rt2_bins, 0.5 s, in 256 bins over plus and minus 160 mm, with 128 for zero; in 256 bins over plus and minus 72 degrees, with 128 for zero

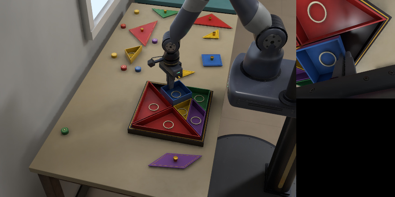R 417 85 66, -1 2 -100, 73 -68 -2, 3. Base. Camera 164 1215 1075, 22 -70 -68, -96 -28 -2

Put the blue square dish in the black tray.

0 128 128 106 128 128 128 255 128 128 128
